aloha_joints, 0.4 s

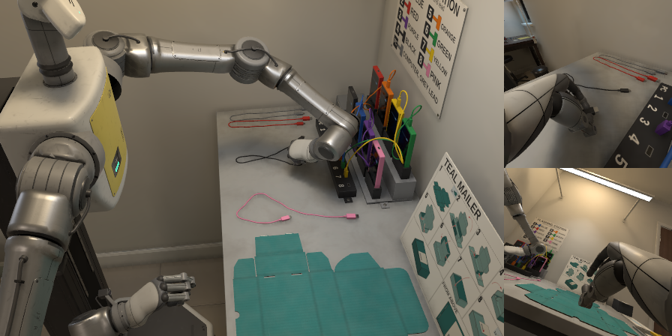R joints -15 69 -69 120 -112 -75 145, 276 -238 99, 84 31 -44, 47 -2 88, 9, tips 17 33 122, 18 68 124, 7 47 81, -11 44 71. L joints 75 30 -98 52 -99 104 22, 627 277 30, 22 45 -87, 90 -44 0, 1, tips 18 -38 121, 19 -63 121, 7 -48 69, -11 -45 62. Torso joints 802. Base. Camera 398 -912 1025, 4 76 -65, 100 -8 -4
[1.302, 0.521, -1.702, 0.911, -1.720, 1.819, 0.390, 0.01, 0.018, -0.038, 0.121, 0.019, -0.063, 0.121, 0.007, -0.048, 0.069, -0.011, -0.045, 0.062, -0.265, 1.198, -1.212, 2.100, -1.948, -1.308, 2.537, 0.09, 0.017, 0.033, 0.122, 0.018, 0.068, 0.124, 0.007, 0.047, 0.081, -0.011, 0.044, 0.071, 0.802, 0.000, 0.000, 0.000]

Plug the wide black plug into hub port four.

[1.327, 0.546, -1.696, 0.950, -1.705, 1.847, 0.398, 0.00, 0.020, -0.062, 0.111, 0.024, -0.043, 0.110, 0.007, -0.049, 0.067, -0.011, -0.047, 0.060, -0.265, 1.197, -1.212, 2.099, -1.948, -1.308, 2.537, 0.09, 0.017, 0.033, 0.122, 0.018, 0.068, 0.124, 0.007, 0.047, 0.081, -0.011, 0.044, 0.071, 0.802, 0.000, 0.000, 0.000]
